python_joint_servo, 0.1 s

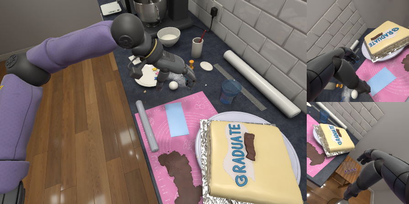R joints 125 12 -83 112 83 -98 99, 414 11 226, 0 0 -100, 100 0 0, 83, tips 17 -11 104, 26 92 107, 7 92 107. L joints -36 109 61 95 100 -66 8, 533 422 209, -1 0 -100, -97 26 0, 72, tips 16 4 106, 26 -84 106, 7 -84 106. Torso joints 295. Camera 411 131 566, 11 59 -80, 94 -32 -11
right.servo_j([2.189, 0.217, -1.445, 1.961, 1.452, -1.715, 1.726])
right.gripper.move(0.083)
right.move_thumb(0.017, -0.011, 0.104)
right.move_index(0.026, 0.092, 0.107)
right.move_middle(0.007, 0.092, 0.107)
left.servo_j([-0.637, 1.901, 1.062, 1.662, 1.751, -1.160, 0.136])
left.gripper.move(0.072)
left.move_thumb(0.016, 0.004, 0.106)
left.move_index(0.026, -0.084, 0.106)
left.move_middle(0.007, -0.084, 0.106)
torso.move(0.295)

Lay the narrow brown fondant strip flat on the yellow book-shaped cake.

left.servo_j([-0.632, 1.895, 1.061, 1.663, 1.750, -1.167, 0.132])
left.move_thumb(0.017, 0.004, 0.105)
